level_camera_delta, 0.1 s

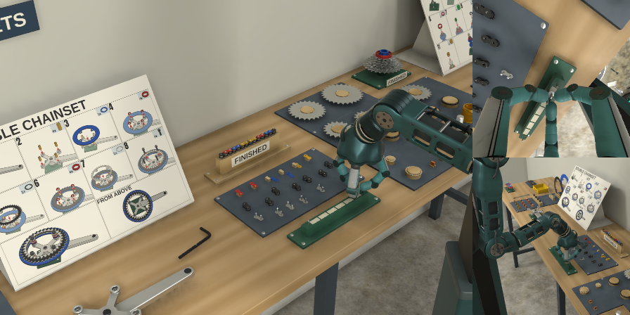R 237 805 1047, 0 100 0, 60 0 -80, 12, tips 0 -14 136, 13 7 136, -13 7 136. Base. Camera 843, -2 56 83, 100 3 0

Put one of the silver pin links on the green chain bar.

R501507498500496500496t500502499i497498498m503499498 B500500500
